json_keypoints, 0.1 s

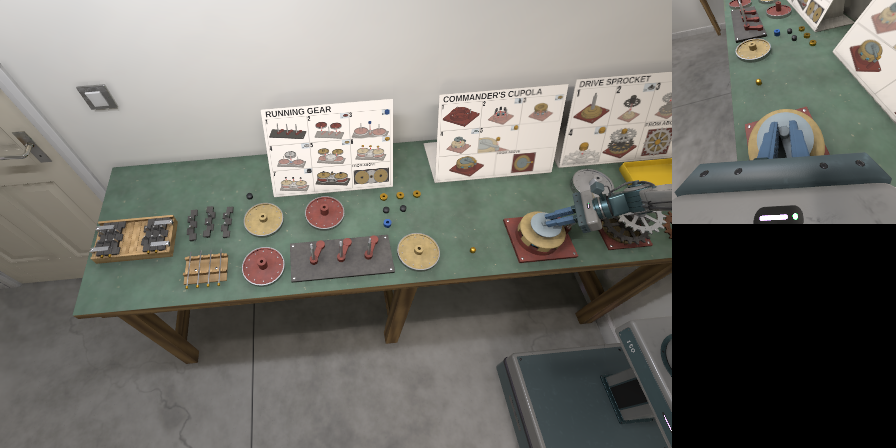R 319 -422 112, 74 -18 -64, -23 -97 1, 15. Base. Camera 988 168 1127, -2 -53 -84, -100 9 -3
{"arm": {"points": [230.3, -400.1, 189.1, 323.4, -405.4, 111.6, 315.4, -439.1, 112.1]}, "base": [0.0, 0.0, 0.000]}

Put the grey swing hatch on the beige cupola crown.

{"arm": {"points": [226.7, -398.7, 184.4, 320.2, -412.0, 109.7, 315.6, -431.5, 110.1]}, "base": [-0.1, 0.0, 0.000]}
